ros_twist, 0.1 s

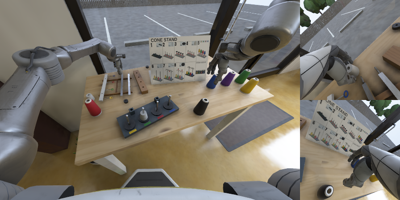R 523 -303 203, 0 -1 -100, 98 -17 0, 60, tips 12 12 134, 26 89 136, 7 89 135, -11 43 71. L 866 232 27, 1 0 -100, -99 -10 -1, 41, tips 14 -22 134, 26 -80 136, 7 -79 135, -11 -44 71. Base. Camera 135 -2 476, 67 -1 -75, -2 -100 0

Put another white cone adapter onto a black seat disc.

right_twist: {linear: {x: 0.000, y: 0.000, z: 0.000}, angular: {x: 0.00, y: 0.00, z: 0.00}}
right_gripper: {position: 0.061}
right_thumb: {thumb_x: 0.000, thumb_y: 0.000, thumb_z: 0.000}
right_index: {index_x: 0.000, index_y: 0.000, index_z: 0.000}
right_middle: {middle_x: 0.000, middle_y: 0.000, middle_z: 0.000}
right_ring: {ring_x: 0.000, ring_y: 0.000, ring_z: 0.000}
left_twist: {linear: {x: -0.006, y: -0.013, z: 0.007}, angular: {x: 0.00, y: 0.00, z: 0.00}}
left_gripper: {position: 0.041}
left_thumb: {thumb_x: 0.000, thumb_y: 0.000, thumb_z: 0.000}
left_index: {index_x: 0.000, index_y: 0.000, index_z: 0.000}
left_middle: {middle_x: 0.000, middle_y: 0.000, middle_z: 0.000}
left_ring: {ring_x: 0.000, ring_y: 0.000, ring_z: 0.000}
cmd_vel: {linear: {x: 0.000, y: 0.000}, angular: {z: 0.00}}
